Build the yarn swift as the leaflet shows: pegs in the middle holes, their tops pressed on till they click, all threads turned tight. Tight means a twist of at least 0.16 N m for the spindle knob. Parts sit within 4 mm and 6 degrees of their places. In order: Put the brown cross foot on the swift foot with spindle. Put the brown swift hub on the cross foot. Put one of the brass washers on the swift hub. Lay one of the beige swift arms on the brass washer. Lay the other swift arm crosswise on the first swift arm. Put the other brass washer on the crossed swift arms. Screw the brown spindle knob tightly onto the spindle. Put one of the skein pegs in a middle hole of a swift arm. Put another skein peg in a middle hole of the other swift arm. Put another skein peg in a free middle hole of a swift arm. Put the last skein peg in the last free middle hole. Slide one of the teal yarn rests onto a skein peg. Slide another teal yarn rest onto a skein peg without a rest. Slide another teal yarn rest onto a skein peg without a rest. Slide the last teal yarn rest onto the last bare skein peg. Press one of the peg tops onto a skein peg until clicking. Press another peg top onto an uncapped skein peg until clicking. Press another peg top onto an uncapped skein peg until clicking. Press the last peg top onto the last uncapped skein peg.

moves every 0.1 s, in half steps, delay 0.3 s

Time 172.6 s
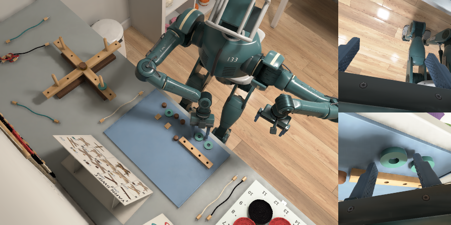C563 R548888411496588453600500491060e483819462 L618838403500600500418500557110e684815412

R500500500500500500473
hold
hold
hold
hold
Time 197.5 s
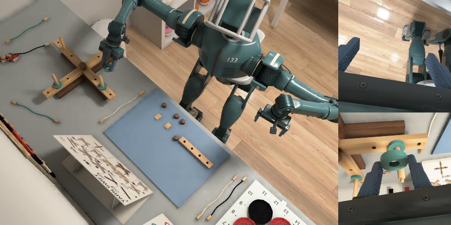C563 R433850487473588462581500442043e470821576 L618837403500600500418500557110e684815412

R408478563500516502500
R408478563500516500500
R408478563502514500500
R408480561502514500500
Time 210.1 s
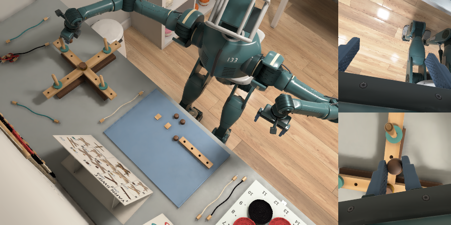C563 R383844524469594515543500590025e459814560 L618837403500600500418500557110e684815412

R485494502
hold
hold
R500500498
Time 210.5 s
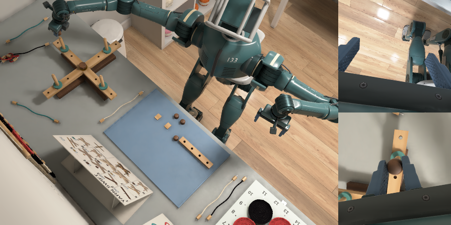C563 R371841531468593515543500590025e456808550 L618838403500600500418500557110e684815412

hold
R500506498
R500520498
R500526498
R500520500
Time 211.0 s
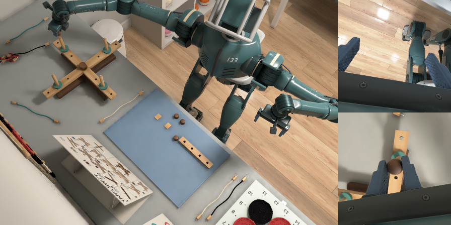C563 R371841530467593515543500590025e456808550 L618838403500600500418500557110e684815412

R500520498
R500528498
R500534500
R501534502
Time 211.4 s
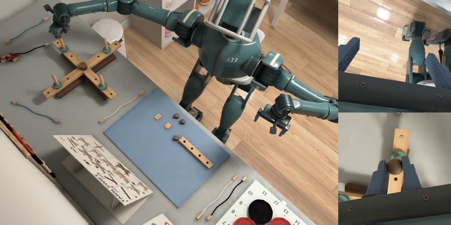C563 R371846530467593515543501590025e456810551 L618838403500600500418500557110e684815412

R500528500
hold
R500512502499500496500
R500496502
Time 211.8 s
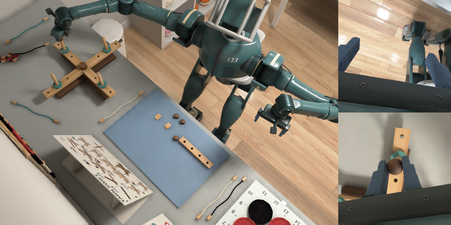C563 R371851530466593515543501590025e456812553 L619838403500600500418500557110e684815412

R500480502
R500470500
R500472500
R500486500
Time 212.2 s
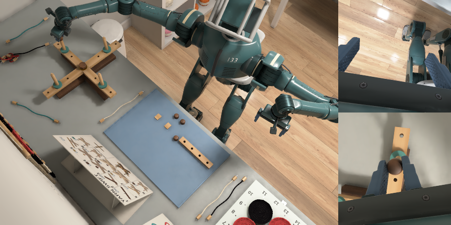C563 R371850530468593515543501590025e456812553 L618838403500600500418500557110e684815412

R499496498502502499500
R496498493507502498500
R496500491509500496500
hold
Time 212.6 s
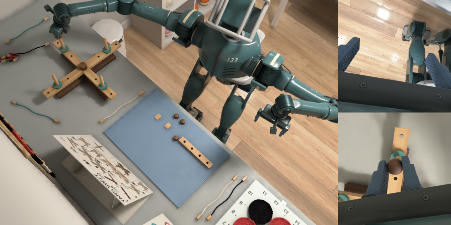C563 R371846530468594515543501590025e456810551 L618838403500600500418500557110e684815412

hold
hold
hold
R501500504495500503500
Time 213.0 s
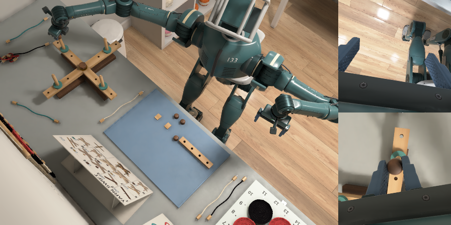C563 R370846529470593519543496590025e455809547 L618838403500600500418500557110e684815412

R502502509491500504500
R502508509493500504500
R501514504
R501516502
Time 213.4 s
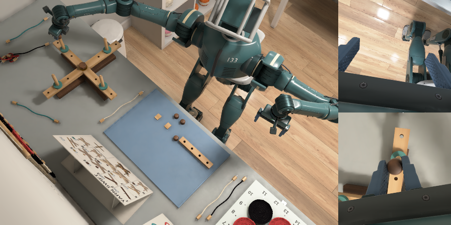C563 R371846529469593517543498590025e455809548 L618838403500600500418500557110e684815412

R503514503500502498500
R505508505500504498500
R505502505500506500500
hold
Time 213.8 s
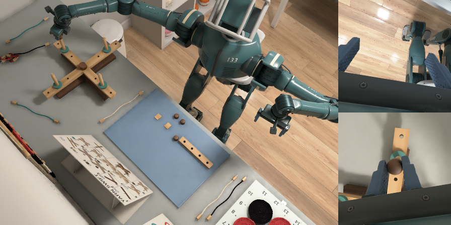C563 R371848530468593515543501590025e456811552 L618838403500600500418500557110e684815412

hold
hold
R500500500
hold
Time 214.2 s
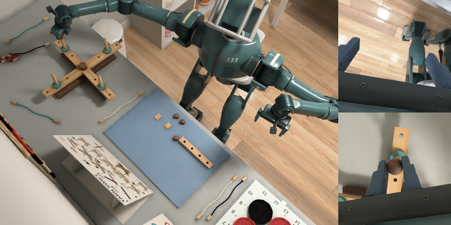C563 R372849531468594516546501589025e457811553 L618838403500600500418500557110e684815412

hold
R500500500500500500517
hold
hold
hold
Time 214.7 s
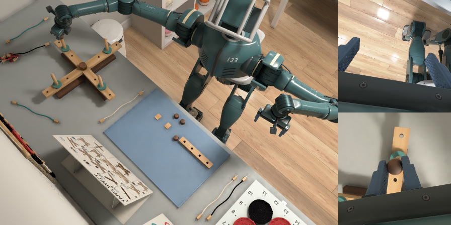C563 R372849531468594516546501589025e457811553 L618838403500600500418500557110e684815412

hold
hold
R507486498
R517458490
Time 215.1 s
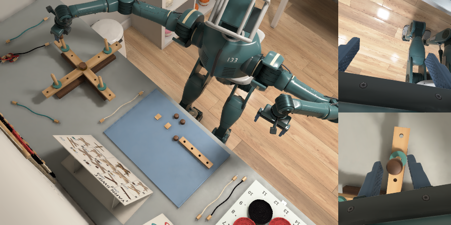C563 R372849531468594516546501589042e457811553 L618838403500600500418500557110e684815412

R535436478500498500500
R553428464500496500500
R566440453502490500500
R574456443502484500500
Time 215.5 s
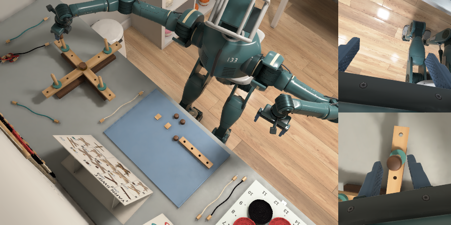C563 R374845530468594516546501589042e457811554 L618838403500600500418500557110e684815412

R578478435502480500500
R582496430500478502500
R580510429500478500500
R580520428500478500500
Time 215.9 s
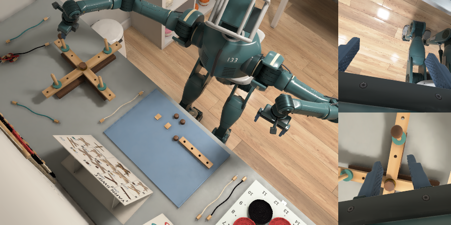C563 R387832520466593514539501592042e458810557 L618838403500600500418500557110e684815412

R578528429500476500500
R578534429500476500500
R579536431500478500500
R581538434500478500500e498496491
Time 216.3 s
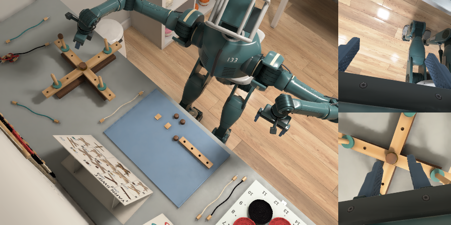C563 R404832505462592509524500597042e459812560 L618838403500600500418500557110e684815412

R582536436500478502500e496492491
R585536441500476502500e494492484
R587538444500476500500e491492477
R586538445500478500500
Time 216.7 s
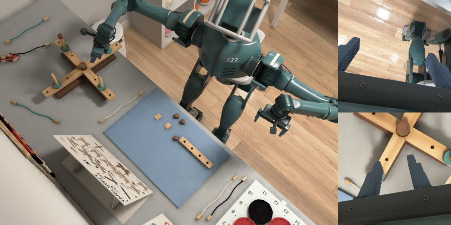C563 R421840491460592503507500600042e459813559 L618838403500600500418500557110e684815412

R590538446500478500500
R589536450498478500500
R590536453498478501500
R592538453500476502500
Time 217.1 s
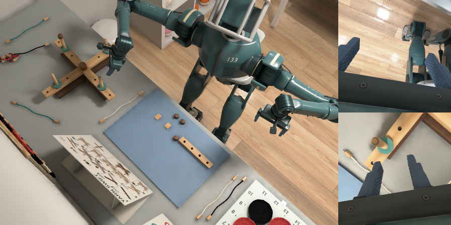C563 R440848478459591496490500599042e457811554 L618838403500600500418500557110e684815412

R594536456500476500500e488480433
R593536458500478500500e488484425
R593534460500478502500e491488413
R595536460498478501500e498492402
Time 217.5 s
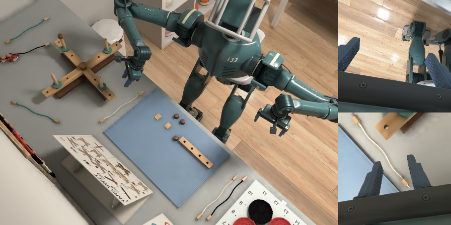C563 R459856468458590488473500596042e454809543 L618838403500600500418500557110e684815412

R594536462498478501500
R596536462500476500500
R596536462500476500500
R596534464498478501500
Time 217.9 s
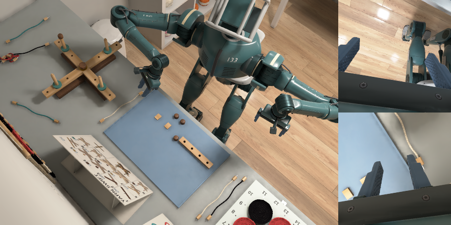C563 R480863459460590481458500591042e452806524 L618838403500600500418500557110e684815412

R598534465498478501500
R600536465498478501500e549516387
R590534471498480500500
R579528475500482500500
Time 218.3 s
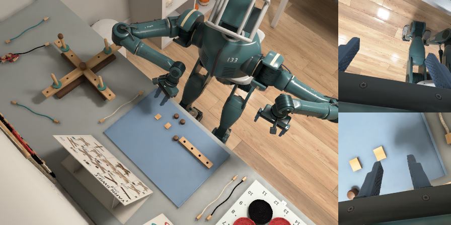C563 R500871451462589474443500582042e456808499 L618838403500600500418500557110e684815412

R552518482500488500500
R524508494500494500500
R504502499
hold
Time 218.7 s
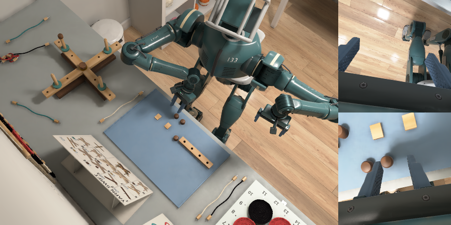C563 R520878444466588468431500573042e468812477 L618838403500600500418500557110e684815412

hold
R500500500498500500492
hold
R500500500500500500500
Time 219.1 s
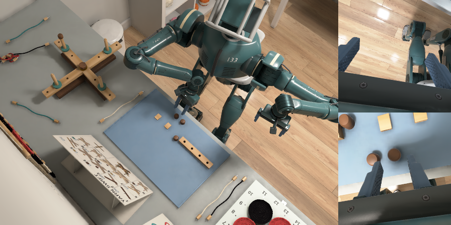C563 R523879443467588467430500571042e470813474 L618838403500600500418500557110e684815412

hold
R495508495
R488524489500498500500
R485534488
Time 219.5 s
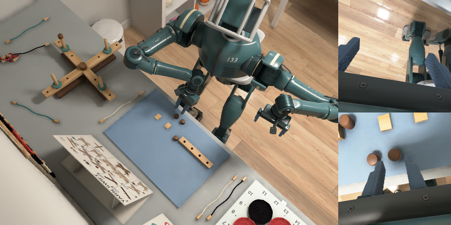C563 R523879443467588467430500571034e470813475 L618838403500600500418500557110e684815412

R488530491
R490526491
R492524492
R494518492
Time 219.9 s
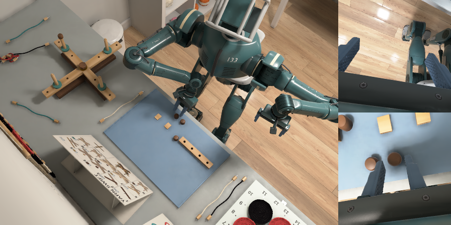C563 R521884441467588467429500570034e468816476 L618838403500600500418500557110e684815412

R497508495
hold
hold
R500500500500500498481
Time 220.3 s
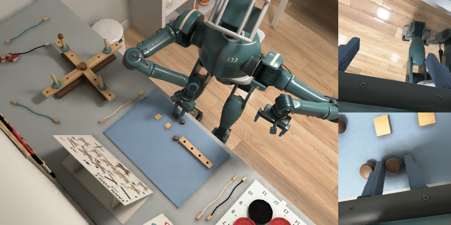C563 R519889439467588467429500570034e468818476 L618838403500600500418500557110e684815412

hold
hold
hold
R498494501
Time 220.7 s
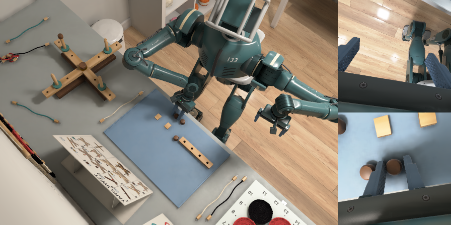C563 R519889439468589467429501570026e468818477 L618838403500600500418500557110e684815412

R487472501
R471448499500504502500
R444444500500510500500
R418452500500512500500
